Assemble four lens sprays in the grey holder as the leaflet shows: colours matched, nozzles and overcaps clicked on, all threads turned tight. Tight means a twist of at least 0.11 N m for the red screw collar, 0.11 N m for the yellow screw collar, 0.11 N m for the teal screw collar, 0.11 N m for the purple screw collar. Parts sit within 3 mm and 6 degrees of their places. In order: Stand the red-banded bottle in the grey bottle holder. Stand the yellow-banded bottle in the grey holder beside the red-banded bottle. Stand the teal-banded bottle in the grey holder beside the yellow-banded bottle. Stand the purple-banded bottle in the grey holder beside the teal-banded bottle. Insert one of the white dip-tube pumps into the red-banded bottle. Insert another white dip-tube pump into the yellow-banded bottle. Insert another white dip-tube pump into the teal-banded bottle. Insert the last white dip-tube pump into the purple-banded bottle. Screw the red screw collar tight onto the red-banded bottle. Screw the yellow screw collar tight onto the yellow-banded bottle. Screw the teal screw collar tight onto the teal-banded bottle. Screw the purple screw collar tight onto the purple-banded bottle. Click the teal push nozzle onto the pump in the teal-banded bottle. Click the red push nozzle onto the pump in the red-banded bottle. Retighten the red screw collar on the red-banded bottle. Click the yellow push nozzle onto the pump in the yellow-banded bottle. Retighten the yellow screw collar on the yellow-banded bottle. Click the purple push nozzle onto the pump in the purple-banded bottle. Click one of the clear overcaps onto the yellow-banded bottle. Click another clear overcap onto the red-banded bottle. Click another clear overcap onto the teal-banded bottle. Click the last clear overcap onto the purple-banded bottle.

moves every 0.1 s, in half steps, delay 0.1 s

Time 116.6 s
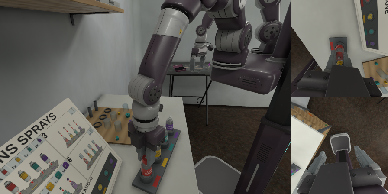C526 R585573495499600500579500561094e621457480 L502598332500600499428500570024e535486360

L503508503500606498500
L503508503500606500500
L503508503498606500500
L503508503498606498500
L504508501498606498500
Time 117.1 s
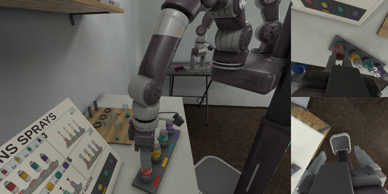C526 R585573495499600500579500561094e621457480 L502598332500600500520500598024e535486360

L504508501500604498500
L504508501500598500500
L503504503498562500500
L503500503498522500500
L504498501
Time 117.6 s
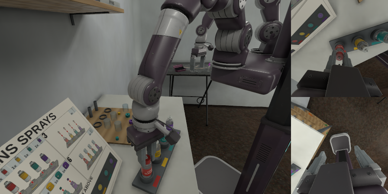C526 R585573495499600500579500561094e621457480 L502598332500600500582500557024e535486360

hold
hold
hold
L502498502500454500510
L502498502502406500508
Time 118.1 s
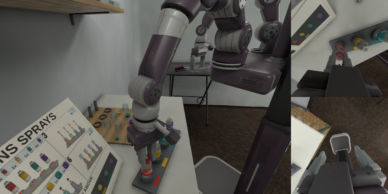C526 R585573495499600500579500561094e621457480 L502598332500600500579500561029e535485360

L502498500502388500500
L502498500500386500500
L502498500500388500500
L502498500502388500500
L502498500502388500500
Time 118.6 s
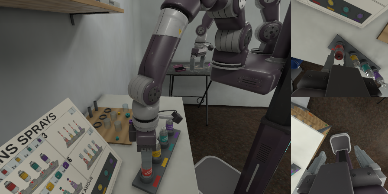C526 R585573495499600500579500561094e621457480 L502598332500600500486500599032e535485361

L502498500500388500500
L502498502500388500500
L502498502502388502500
L502498500502388502500
L502498500500388500500
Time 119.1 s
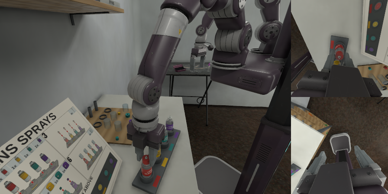C526 R585573495499600500579500561094e621457480 L502598332500600500406500535032e535485361

L502498500500388500500
L502498500502388502500
L502498500502388502500
L502498500500388500500
L502498502500388500500
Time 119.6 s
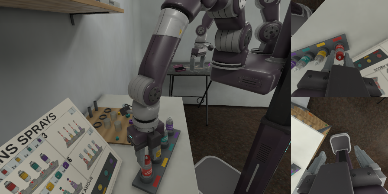C526 R585573495499600500579500561094e621457480 L502598332500600500425500434032e535485360

L502498502500386500500
L502498500500386500500
L502498500500392502500
L502498500500408502500
L502498500502428500483
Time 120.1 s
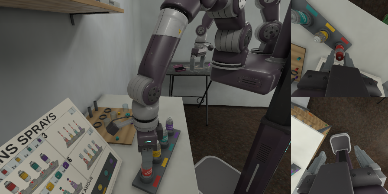C526 R585573495499600500579500561094e621457480 L502598332500600500519500402032e535485361

L502498500500460500500
hold
hold
L502498500500506500500
L502504500500528500500
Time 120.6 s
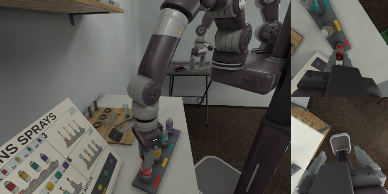C526 R585573495499600500579500561094e621457480 L502598332500600500543500410024e535485361

L502508500500556500500
L502508500498582500500
L502508500498598500500
L502508500500604500500
L502508500500606500500
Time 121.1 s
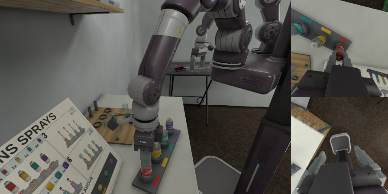C526 R585573495499600500579500561094e621457480 L502598332500600500477500403024e535486360

L502508502498606500500
L502510502498604500500
L503516503500606498500
L505520503500606498500
L505520503500604498500
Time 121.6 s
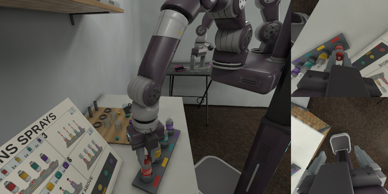C526 R585573495499600500579500561094e621457480 L502598332500600500406500467024e535486360

L505520503500606498500
L505520503500606498500
L507518506498606498500
L507518504498606498500
L505516503499606496500
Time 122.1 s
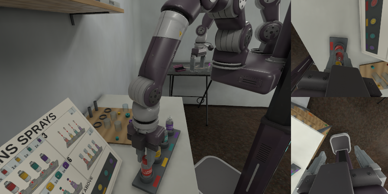C526 R585573495499600500579500561094e620457480 L502599332499600499420500561024e535487360

L505516503499606496500
L505514503501600496500
L506504501500562498500
L505494503500522498500
L505492503
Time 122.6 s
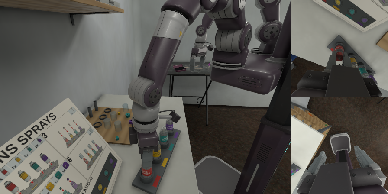C526 R585573495499600500579500561094e621457480 L502599332499600500484500599024e535487360

hold
hold
hold
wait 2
L504500501
hold
